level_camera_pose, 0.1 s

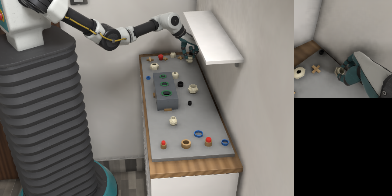R 186 734 1512, 0 100 0, 98 0 20, 9, tips 15 29 124, 16 64 126, 7 44 69, -9 40 61, -21 39 55. Base. Camera 796, -2 54 84, 100 3 0
R546684628500600500598500520009t500500500i500500500m500500500r500500500l500500500 B500500500

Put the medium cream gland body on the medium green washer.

R543675624500600500596500530000t501512497i501488497m500500498r500500498l500500499
